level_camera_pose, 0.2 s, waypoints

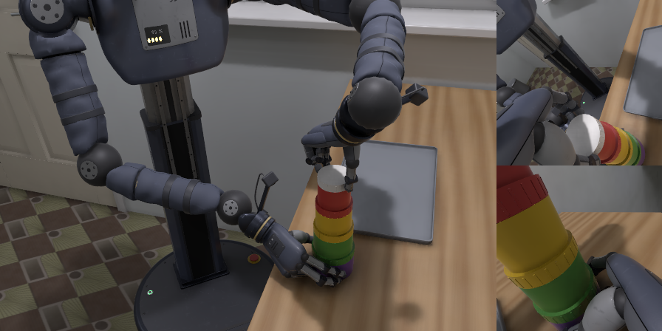R 104 769 721, 84 53 13, 17 -1 -99, 79, tips 16 -2 125, 23 92 126, 6 93 125, -10 43 56, -22 42 51. L 109 553 722, 0 100 0, 48 0 -88, 57, tips 18 -10 125, 23 -83 125, 6 -82 125, -10 -43 56, -22 -42 51. Base. Camera 792, -5 59 81, 100 8 0
R526692430584553513517499401079t500500500i500500500m500500500r500500500l500500500 L527638430500600500548500412057t500500500i500500500m500500500r500500500l500500500 B500500500

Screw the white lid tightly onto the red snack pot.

R526692430584553514517499402084t500497500i500503500m500503500l501499501 L527638430499600500547500412063t499503500i500496500m500496500
